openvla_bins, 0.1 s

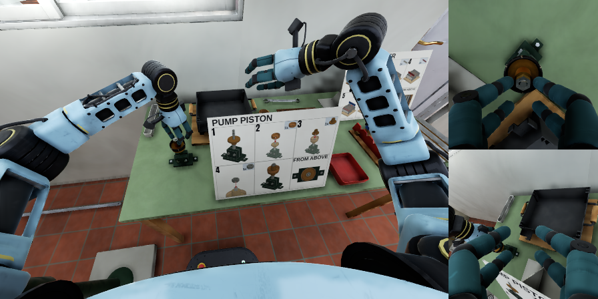R 87 -196 438, -63 -6 77, 77 -10 62, 30, tips 19 -23 131, 19 23 131, -19 23 131, -19 -23 131. L -164 -49 575, 0 60 80, -75 -53 40, 23, tips 18 20 131, 19 -20 131, -19 -20 131, -19 20 131. Base. Camera 1374, 0 -60 -80

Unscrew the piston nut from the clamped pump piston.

128 128 128 128 128 128 70 128 128 128 128 128 128 128 128 128 128 128 128 129 131 126 128 154 162 53 128 128 128 128 128 128 128 128 128 128 128 128 128 128 128
